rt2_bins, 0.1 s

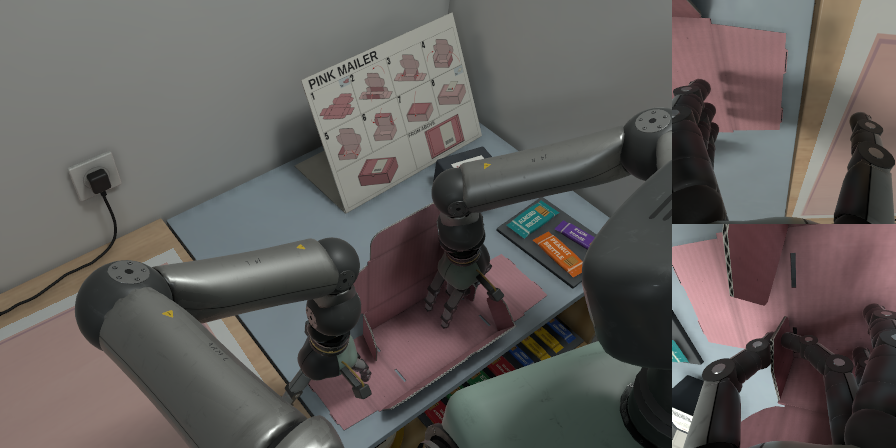R 547 -178 40, 10 -27 -96, -25 92 -29, 0, tips 0 -11 145, 23 78 145, 0 4 145, -23 78 145. L 442 152 56, 6 7 -100, -25 97 5, 126, tips 0 76 145, 23 -74 146, 0 -74 146, -23 -75 146. Base. Camera -78 323 1059, 63 -23 -74, -35 -94 0

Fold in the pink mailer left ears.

0 128 127 128 128 128 128 255 128 128 128 128 128 128 128 128 128 128 128 128 125 129 130 135 134 128 0 128 128 128 128 128 128 128 128 128 128 128 128 128 128 128
